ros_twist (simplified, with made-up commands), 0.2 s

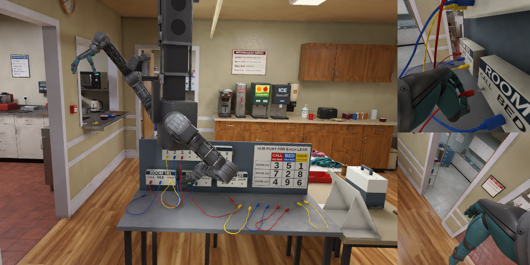R 470 -253 809, 0 0 -100, 100 0 0, 96, tips 15 -12 123, 21 106 124, 4 106 125, -13 107 122. L -130 -127 75, -17 -46 -87, -93 36 0, 2, tips 18 -35 106, 19 -60 108, 6 -45 62, -10 -44 55. Base. Camera 468 1631 812, -35 -92 -19, -93 35 3

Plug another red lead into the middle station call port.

right_twist: {linear: {x: 0.000, y: 0.000, z: 0.000}, angular: {x: 0.00, y: 0.00, z: 0.00}}
right_gripper: {position: 0.096}
right_thumb: {thumb_x: 0.000, thumb_y: 0.000, thumb_z: 0.000}
right_index: {index_x: 0.000, index_y: 0.000, index_z: 0.000}
right_middle: {middle_x: 0.000, middle_y: 0.000, middle_z: 0.000}
right_ring: {ring_x: 0.000, ring_y: 0.000, ring_z: 0.000}
left_twist: {linear: {x: -0.008, y: -0.013, z: 0.009}, angular: {x: 0.00, y: 0.00, z: 0.00}}
left_gripper: {position: 0.000}
left_thumb: {thumb_x: 0.000, thumb_y: 0.000, thumb_z: 0.000}
left_index: {index_x: 0.000, index_y: 0.000, index_z: 0.000}
left_middle: {middle_x: 0.000, middle_y: 0.000, middle_z: 0.000}
left_ring: {ring_x: 0.000, ring_y: 0.000, ring_z: 0.000}
cmd_vel: {linear: {x: 0.000, y: 0.000}, angular: {z: 0.00}}
